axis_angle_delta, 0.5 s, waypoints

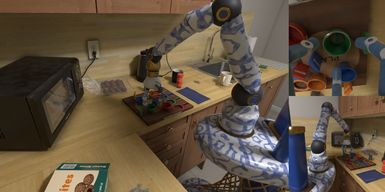R 463 -91 80, 0 0 -100, 100 8 0, 69, tips 0 -42 147, 37 21 147, -37 21 147. Base. Camera 364 668 543, 15 -86 -49, -98 -20 4

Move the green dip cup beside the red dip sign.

position: 0.0 0.0 -3.6; rotation: 0.00 1.00 -0.03 0.1; gripper: 5.4; thumb: 0.0 0.6 0.0; index: -0.6 -0.4 0.0; middle: 0.6 -0.4 0.0
base: 0.0 0.0 0.0
